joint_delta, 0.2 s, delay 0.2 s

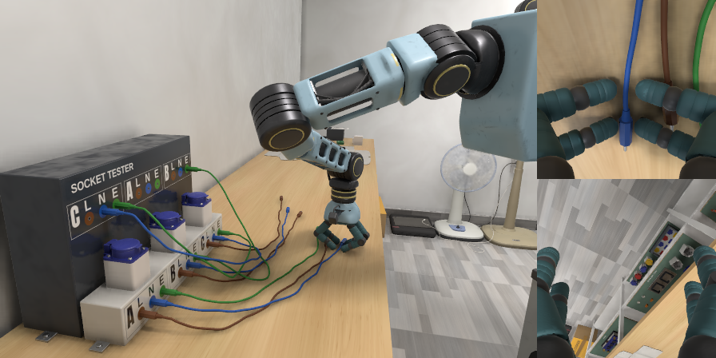R joints 146 68 -121 127 118 -96 -35, 345 -250 358, 0 0 -100, 0 100 0, 112, tips 19 -66 131, 19 66 131, -19 66 131, -19 -66 131. L joints 36 70 -78 121 53 -68 -75, 312 268 -8, -1 1 -100, 67 74 0, 13, tips 19 14 109, 19 -15 109, -19 -15 108, -19 15 108. Torso joints 750. Base. Camera -498 688 416, 93 -27 -26, -27 -96 0

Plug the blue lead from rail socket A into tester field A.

R500498500499501500500500 L499498499496501501498487t500492500i500507500m500501501r500499501 B500500500
